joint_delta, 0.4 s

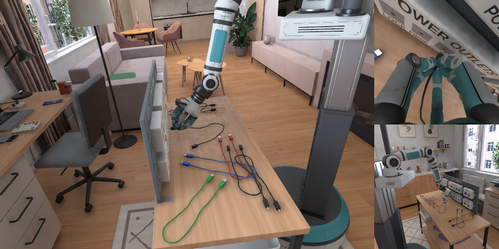R joints -47 74 90 22 -25 99, 536 454 901, 54 35 -76, 32 -93 -20, 10, tips 0 -13 146, 11 -4 145, 7 10 145, -7 12 145, -12 -6 146. Torso joints 943. Base. Camera 21 1221 1410, 45 -75 -48, -88 -47 -9

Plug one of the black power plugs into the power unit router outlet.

R502511481505509493490t500501499i499501499m499499499r500497500l502502499 B500500500
